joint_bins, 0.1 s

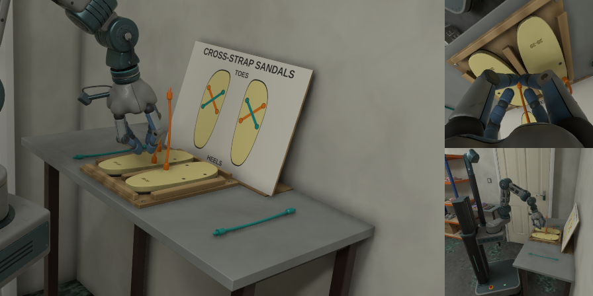R joints -38 71 5 125 0 33 -16, 511 -97 93, 25 -15 -96, 92 -26 28, 21, tips 0 -14 157, 13 0 158, 0 26 157, -26 0 157. Torso joints 530. Base. Camera -614 -606 490, 92 26 -30, 30 -95 10

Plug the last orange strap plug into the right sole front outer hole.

122 131 123 133 130 121 160 33 128 128 128 128 128 128 128 128 128 128 128 128 128 128 128 128
